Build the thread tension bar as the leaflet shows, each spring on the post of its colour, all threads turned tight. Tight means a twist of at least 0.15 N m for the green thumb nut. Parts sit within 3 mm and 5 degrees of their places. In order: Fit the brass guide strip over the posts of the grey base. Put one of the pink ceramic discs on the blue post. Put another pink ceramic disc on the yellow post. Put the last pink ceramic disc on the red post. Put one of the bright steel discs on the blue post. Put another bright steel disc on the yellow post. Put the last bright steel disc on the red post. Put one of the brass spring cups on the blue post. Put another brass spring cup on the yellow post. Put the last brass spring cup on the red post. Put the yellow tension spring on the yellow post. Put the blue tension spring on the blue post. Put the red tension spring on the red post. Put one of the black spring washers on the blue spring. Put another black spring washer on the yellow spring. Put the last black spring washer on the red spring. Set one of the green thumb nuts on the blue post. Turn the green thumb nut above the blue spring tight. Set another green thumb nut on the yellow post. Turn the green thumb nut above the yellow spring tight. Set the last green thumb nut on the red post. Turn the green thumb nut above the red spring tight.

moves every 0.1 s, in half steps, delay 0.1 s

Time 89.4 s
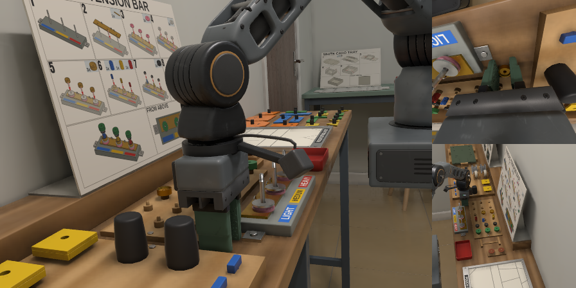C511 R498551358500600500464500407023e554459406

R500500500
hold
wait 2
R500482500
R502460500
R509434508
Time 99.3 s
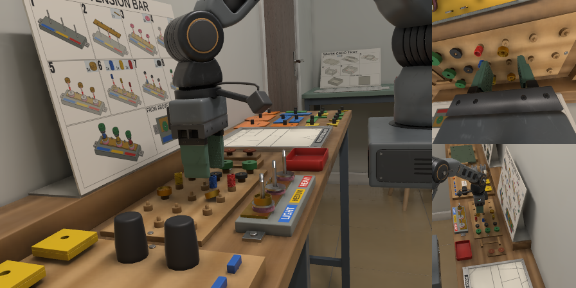C511 R493539395500600500463500407048e556442426

R504504501488522486500
R504504499488526486500
R504504499489526484500
R502504500489526484500
R502504500489526484500
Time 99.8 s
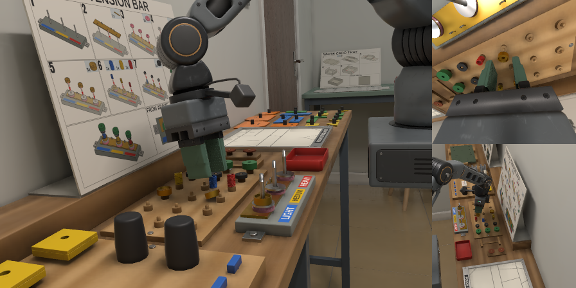C511 R494540394513598487442497418032e553444428

R504504499488526486500
R504504499488524486500
R504504501490522486500
R500502500492518488500
R500502498495512493500
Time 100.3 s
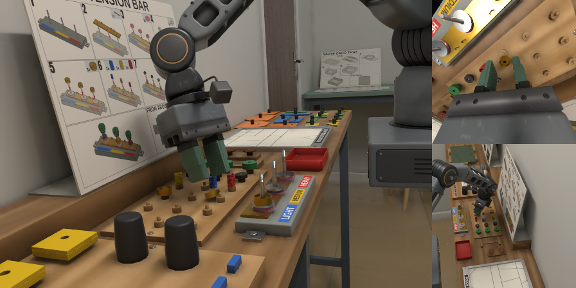C511 R495541394523594473425499434032e549446431

hold
hold
hold
R502508498498500500500
R505518495
R507524493
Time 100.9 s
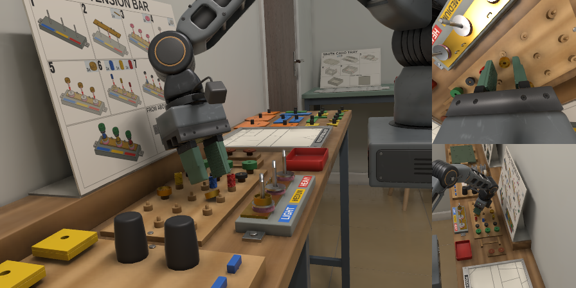C511 R495542394524593471422500437032e549447431

R507524493
R505518495
R503510496
hold
hold
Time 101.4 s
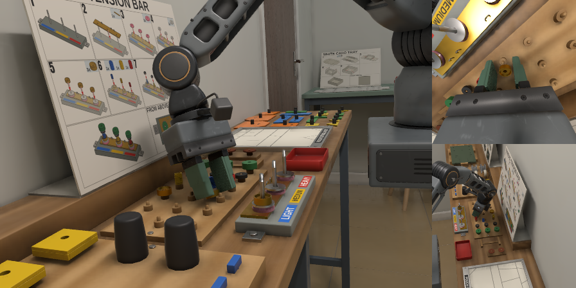C511 R496547392524593470422500437032e547449430

R500500500500500500483
hold
hold
hold
hold
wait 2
